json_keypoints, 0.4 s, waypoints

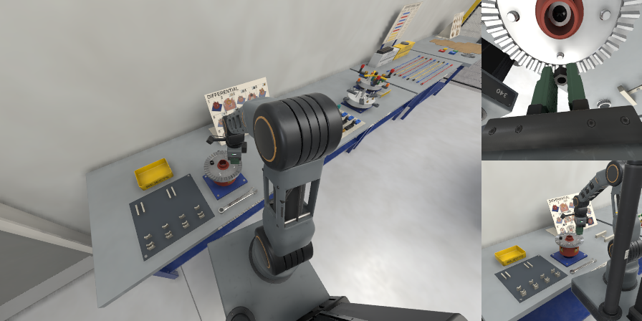R 431 -14 1029, 1 1 -100, 92 -40 1, 16. Base. Camera 11 137 1564, 58 -25 -77, -39 -92 0
{"arm": {"points": [429.3, -15.0, 1149.0, 414.1, -6.4, 1028.9, 447.2, -20.9, 1029.2]}, "base": [0.0, 0.0, 0.000]}

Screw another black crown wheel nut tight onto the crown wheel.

{"arm": {"points": [430.9, -11.5, 1142.0, 422.7, -6.5, 1021.9, 441.8, -13.6, 1022.0]}}
